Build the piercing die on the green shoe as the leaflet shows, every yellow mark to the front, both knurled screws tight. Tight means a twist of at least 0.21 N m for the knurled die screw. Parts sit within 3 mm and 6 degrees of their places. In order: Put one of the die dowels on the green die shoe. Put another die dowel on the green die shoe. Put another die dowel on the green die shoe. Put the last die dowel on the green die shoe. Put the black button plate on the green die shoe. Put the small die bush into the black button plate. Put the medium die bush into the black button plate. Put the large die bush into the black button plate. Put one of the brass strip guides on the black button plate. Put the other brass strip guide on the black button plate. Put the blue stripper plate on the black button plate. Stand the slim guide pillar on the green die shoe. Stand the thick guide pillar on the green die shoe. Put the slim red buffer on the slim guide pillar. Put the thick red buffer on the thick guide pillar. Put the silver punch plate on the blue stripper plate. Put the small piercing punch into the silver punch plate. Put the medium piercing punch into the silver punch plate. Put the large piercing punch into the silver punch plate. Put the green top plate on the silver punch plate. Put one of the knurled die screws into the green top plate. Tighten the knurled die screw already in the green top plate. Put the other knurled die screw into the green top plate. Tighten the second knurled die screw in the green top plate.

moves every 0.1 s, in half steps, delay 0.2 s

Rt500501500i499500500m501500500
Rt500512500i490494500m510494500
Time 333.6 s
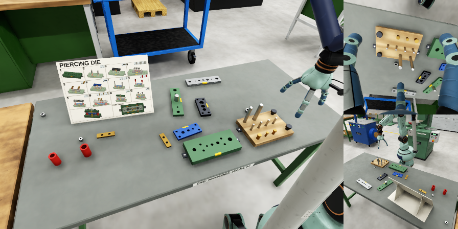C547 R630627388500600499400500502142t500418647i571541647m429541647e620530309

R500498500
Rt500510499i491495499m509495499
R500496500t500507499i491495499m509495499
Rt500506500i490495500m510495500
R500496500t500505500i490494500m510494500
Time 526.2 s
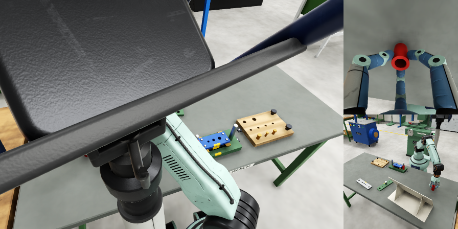C547 R412678367500600500599500512028t500477646i518511646m481511646e482578331

R560458508500508500500
R583470511500512500500
R601474512500514498500
R611474512500516498500
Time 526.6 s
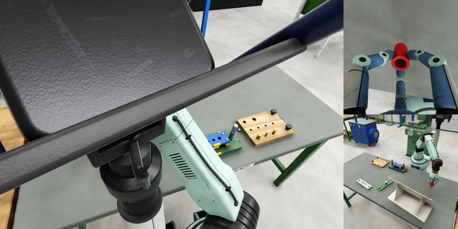C547 R420668368499600500600501508028t500477647i518511646m481511646e490570329

R615476512500516498500
R616476514500516498500
R618474515500516498500
R618474513500516498500
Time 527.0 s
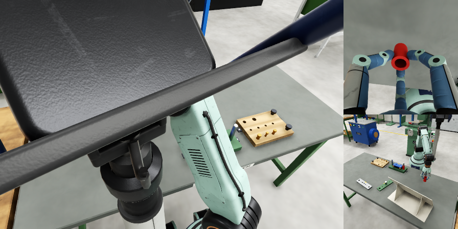C547 R444663370499600500600501497028t500477647i518511646m481511646e506558326

R618476513500516498500
R616476514500516498500
R616474514500516498500
R618474515500516498500
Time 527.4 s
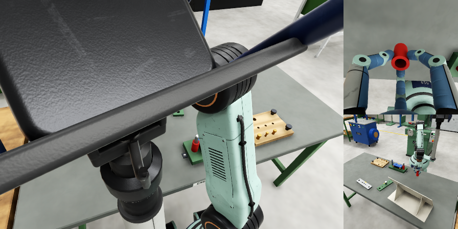C547 R470657373499600500599501485028t500477647i518511646m481511646e522550319

R616474514500516498500
R618474515500516498500i493495497
R618476515499516496500
R618476515499516496500
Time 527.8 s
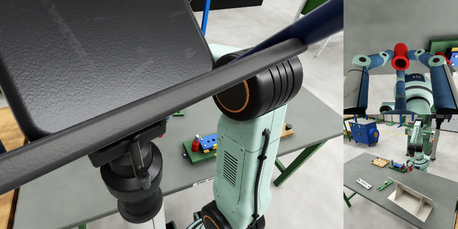C547 R495652376499600500596501473028t500477647i518511646m481511646e532546310

R618474515500516498500
R618474513500516498500
R618476513499516496500
R620474515499516496500
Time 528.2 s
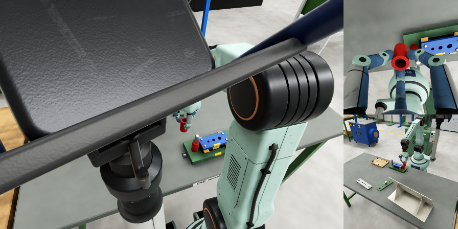C547 R521646379499600500592501461028t500477647i519510646m481511646e536544303

R618474515502516498500
R618474515502516498500
R616476516499516496500
R607480513499514496500
